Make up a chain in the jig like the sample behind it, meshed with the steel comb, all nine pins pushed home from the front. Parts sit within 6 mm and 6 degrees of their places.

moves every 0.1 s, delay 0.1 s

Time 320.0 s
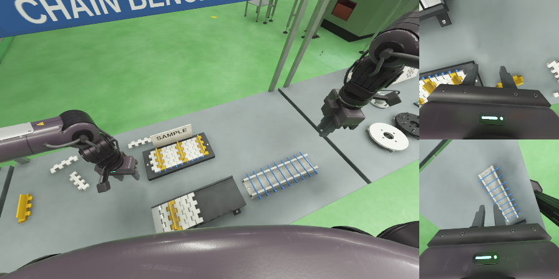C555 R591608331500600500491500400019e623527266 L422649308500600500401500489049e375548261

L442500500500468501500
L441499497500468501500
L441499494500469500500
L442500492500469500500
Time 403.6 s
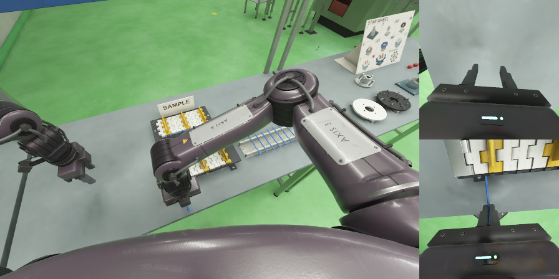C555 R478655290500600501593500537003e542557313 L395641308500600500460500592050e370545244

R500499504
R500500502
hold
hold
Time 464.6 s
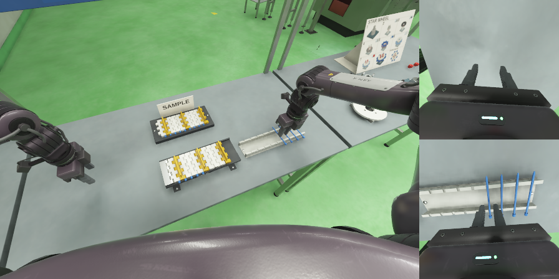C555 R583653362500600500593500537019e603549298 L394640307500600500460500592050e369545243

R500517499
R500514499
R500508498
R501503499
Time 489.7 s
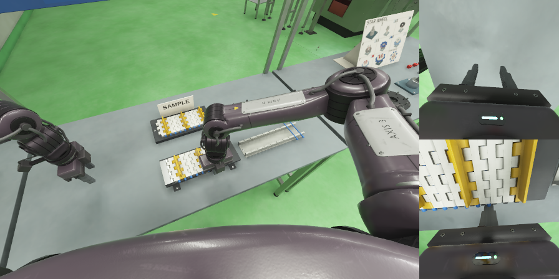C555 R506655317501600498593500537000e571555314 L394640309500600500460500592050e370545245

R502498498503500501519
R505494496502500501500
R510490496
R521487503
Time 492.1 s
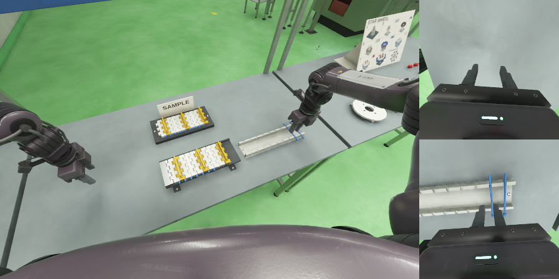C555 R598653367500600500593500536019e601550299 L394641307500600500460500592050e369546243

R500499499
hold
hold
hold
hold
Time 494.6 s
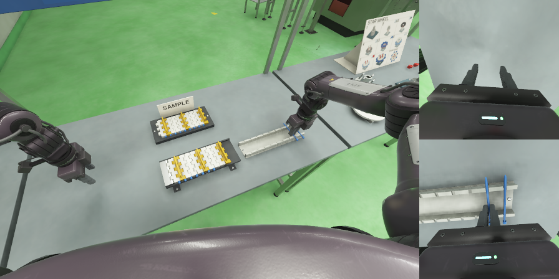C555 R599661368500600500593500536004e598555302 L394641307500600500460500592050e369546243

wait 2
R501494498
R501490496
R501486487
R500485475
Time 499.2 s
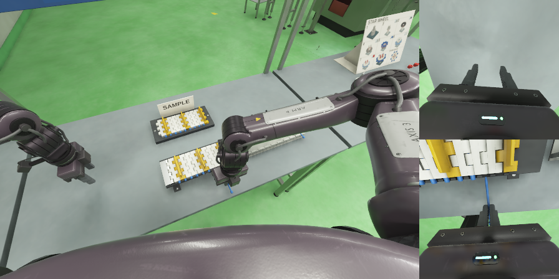C555 R517655306500600500593500537003e583554310 L394641308500600500460500592050e370545243

R499500504
R499500502
R500499501
hold
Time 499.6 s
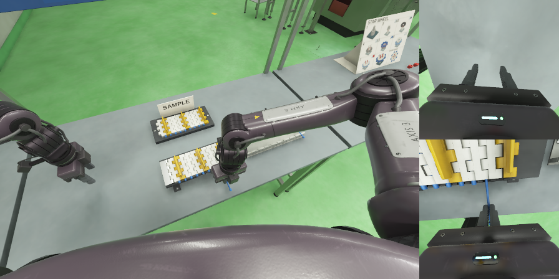C555 R516655307500600500593500537003e583554310 L394641308500600500460500592050e370545244

hold
R499500503
R498499506
R498499507
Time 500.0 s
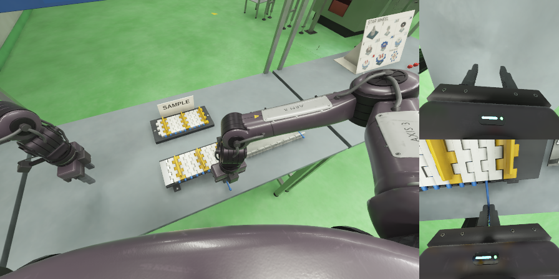C555 R516655308500600499593500537003e582554310 L394641308500600500460500592050e370545244

R497499508501500500511
hold
hold
hold
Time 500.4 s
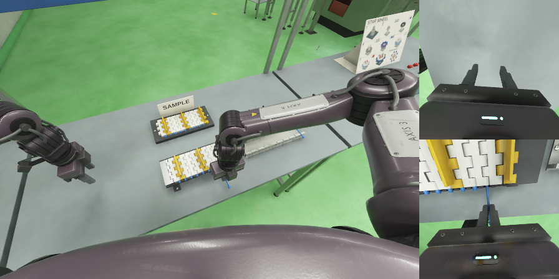C555 R515654310500600500593500537011e581554311 L394641308500600500460500592050e370545244

hold
R503500495
R505500491
R508500482
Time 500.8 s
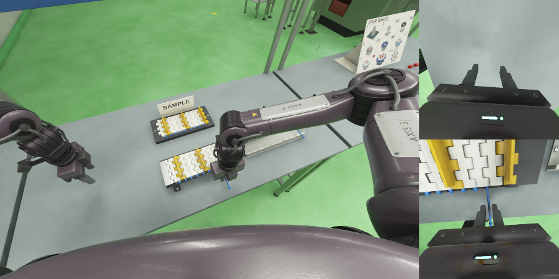C555 R515655309500600500593500537014e582554310 L394641308500600500460500592050e370545243

R511500473
R513500470
R512500471e508499498
R509500479
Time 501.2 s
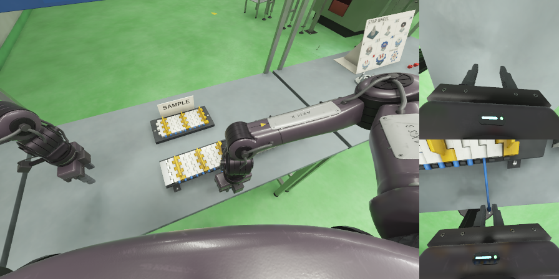C555 R519655298500600500593500537014e585555309 L394641308500600500460500592050e370545243

R505500489
R503500495
hold
hold
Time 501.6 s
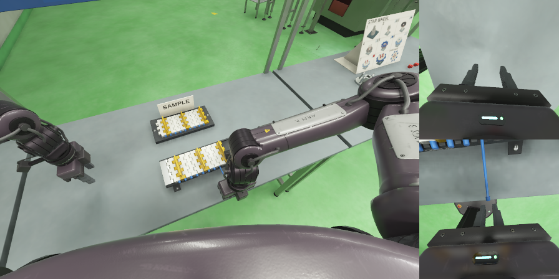C555 R521654294500600500593500537014e587555309 L394640308500600500460500592050e370545243

R500500499500500500486
hold
R501499499
hold
hold
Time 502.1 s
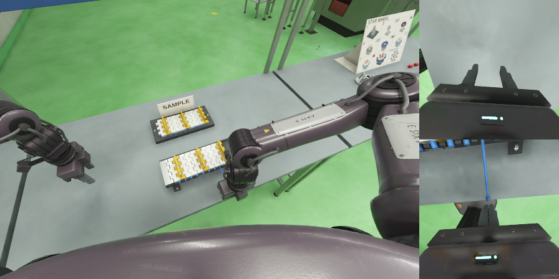C555 R521654294500600500593500537000e587555309 L394640308500600500460500592050e370545243

R500500502
R498500505
R496500511
R494499517
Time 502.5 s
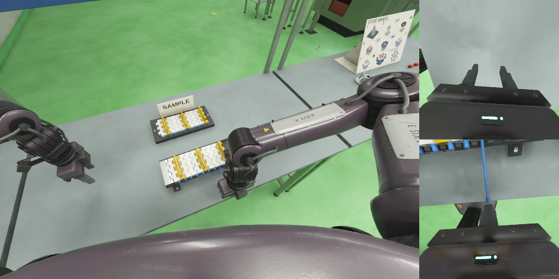C555 R521654295500600500593500537000e586555309 L394640308500600500460500592050e370545243

R492499520
R491499525
R490499526501500501500
R490499527
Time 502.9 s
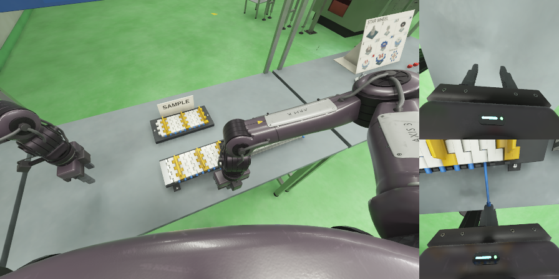C555 R517655303501600499593500537000e583554311 L394640308500600500460500592050e370545244

R490499527
R490499526
R491499525
R491499524
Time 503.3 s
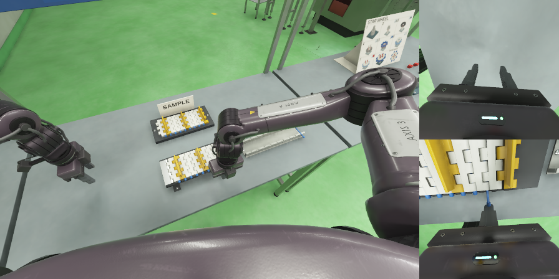C555 R513655313500600498593500538000e580554312 L394640308500600500460500592050e370545244

R494498519
R496498512
hold
hold
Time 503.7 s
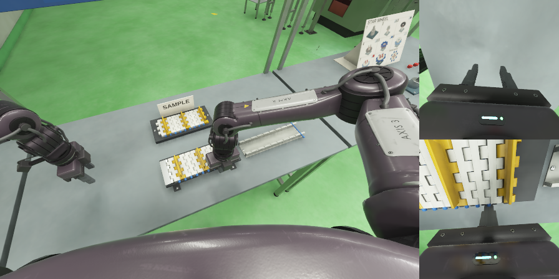C555 R511655319501600498593500538000e577554313 L394640308500600500460500592050e370545244

R497499509
hold
R498499508
R500499503
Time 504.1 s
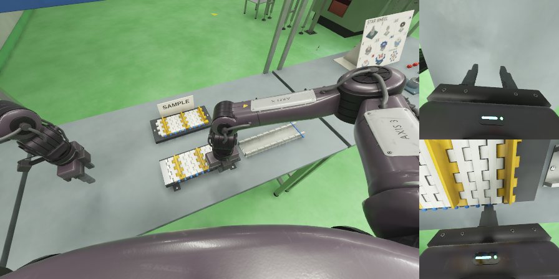C555 R511655319501600497593500538000e576554313 L394640308500600500460500592050e370545245

R503498498502501501519
R506494496
R510489497
R521486504e519488494
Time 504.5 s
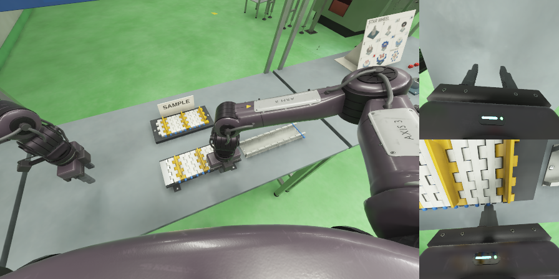C555 R512654317500600499593500537000e579553311 L394641308500600500460500592050e370545243

R533486513e525486491
R542492522e532489487
R547498527e532495484
R549500528e528494484
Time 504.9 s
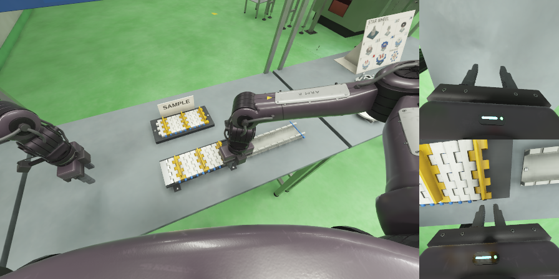C555 R525649324500600499593500537019e590548307 L394640308500600500460500592050e370545244

R550500528
R549500528501500500500
R549501527
R550501527
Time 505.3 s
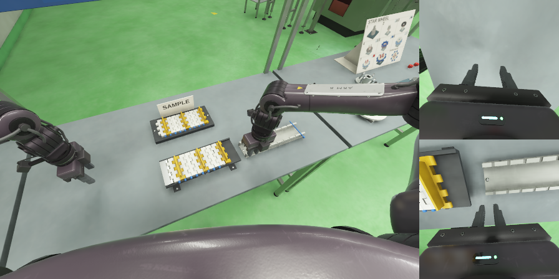C555 R547649336500600499593501537019e602546299 L394640308500600500460500592050e370545243

R550502527
R549502527
R549502528
R549503527500501500500e495499504
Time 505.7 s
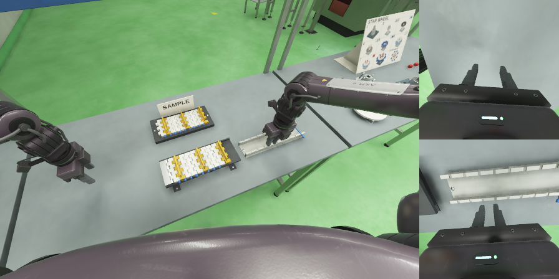C555 R569650349499600500593501537019e607546295 L394640308500600500460500592050e370545243

R549503527
R548502528
R547503526
R543501524
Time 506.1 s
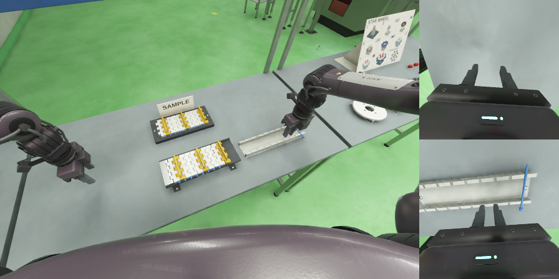C555 R591652362499600499593501536019e605547297 L394640308500600500460500592050e370545243

R536501520
R522500512e483514511
R511500505
hold
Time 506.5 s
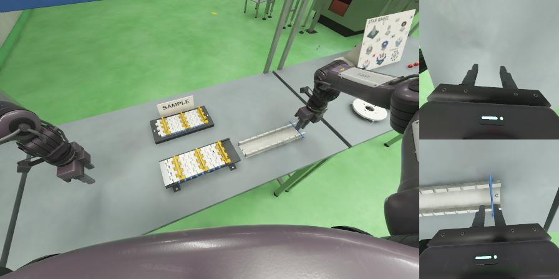C555 R606653371499600499593501537019e598552302 L394640307500600500460500592050e369545243

hold
R500499498
hold
hold
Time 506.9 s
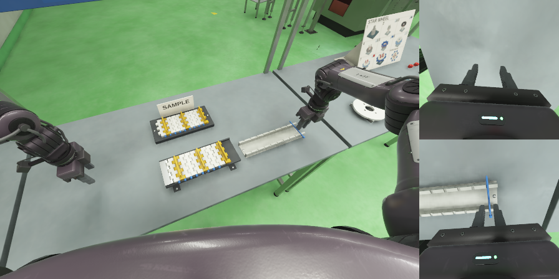C555 R607653371499600500593501536019e597553303 L394640307500600500460500592050e369545243

hold
R499499498
R498499497
hold
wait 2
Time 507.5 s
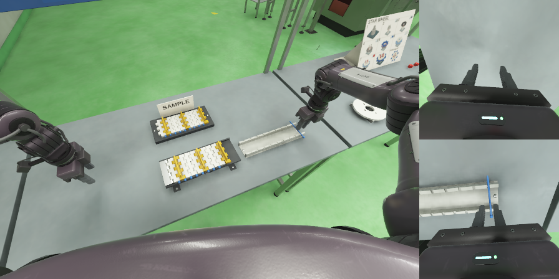C555 R606653371499600500593501536019e597553302 L394640307500600500460500592050e370545243

R501502498
R501506498501500499500
R500512498
R500516498
R500513499
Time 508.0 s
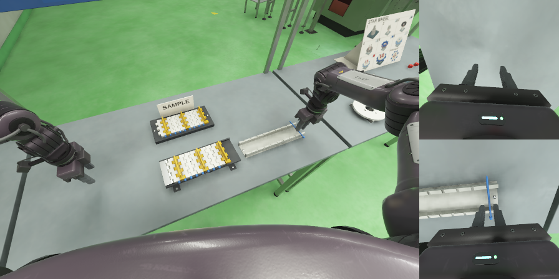C555 R607656371500600500593500536019e597554302 L394640307500600500460500592050e370545243

R500508498
R500503498
hold
hold
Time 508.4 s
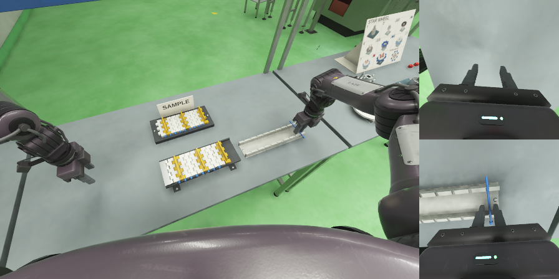C555 R607660371500600500593500536019e595557303 L394640307500600500460500592050e370545243

R500499498500500500481
hold
hold
hold
hold
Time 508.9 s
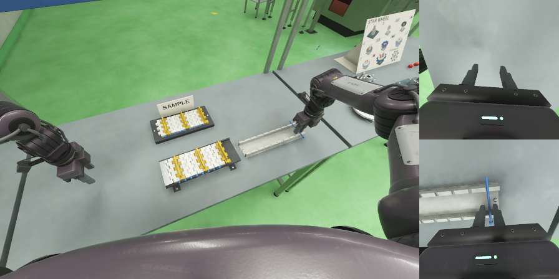C555 R607660371500600500593500536009e595557303 L394640307500600500460500592050e370545243

hold
hold
hold
R500494498
R500489495
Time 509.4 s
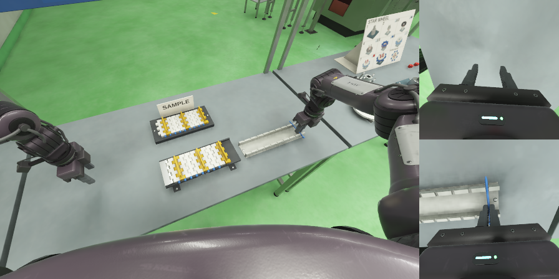C555 R607660371500600500593500536003e595557303 L394640307500600500460500592050e369545243

R501486485
R500485474
R493490461
R483496451
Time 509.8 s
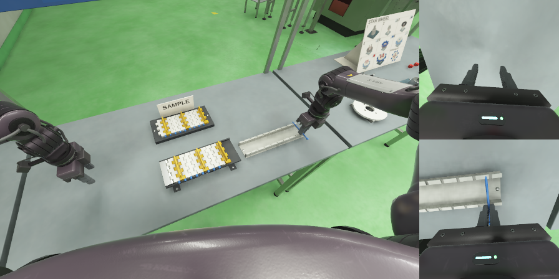C555 R606654363501600501593499536003e604552297 L394640307500600500460500592050e370545243

R473499446
R466500445
R463499448
R461499452
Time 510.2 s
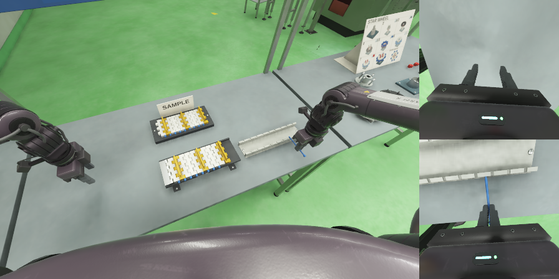C555 R594654340501600501593499536003e618549281 L394640308500600500460500592050e369545243

R457500462
R454500473e495499510
R452500478e489498519
R451500479
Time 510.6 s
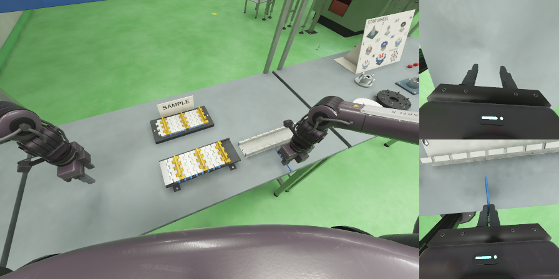C555 R575654325501600501593499536003e621550278 L394641308500600500460500592050e369545244

R451500479
R451499479
R452499479
R452500480
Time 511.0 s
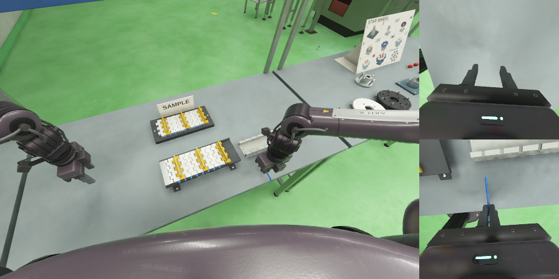C555 R553654316501600500593499536003e614551288 L394640308500600500460500592050e370545244

R452500481500499501500e466503531
R452499482e463504530
R457499485e465507525
R465500488e466506520
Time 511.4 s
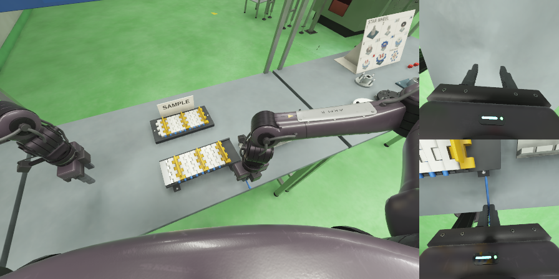C555 R531654308500600500593500537003e600553301 L394640308500600500460500592050e370545243

R478500493e479504512
R490499496
R498499498
hold
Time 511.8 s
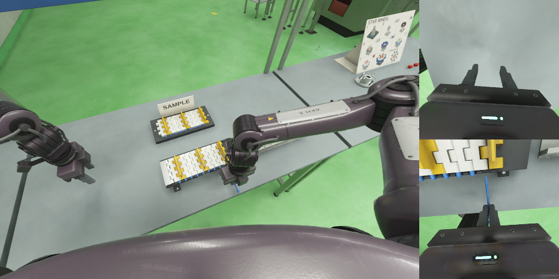C555 R523654306500600500593500537003e590555307 L394641308500600500460500592050e370545243

hold
hold
hold
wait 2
R502500500
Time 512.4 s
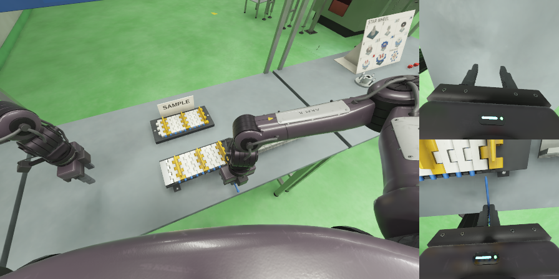C555 R523654306500600500593500537003e590555307 L394641308500600500460500592050e370545243

hold
hold
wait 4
R500499501
R498499504
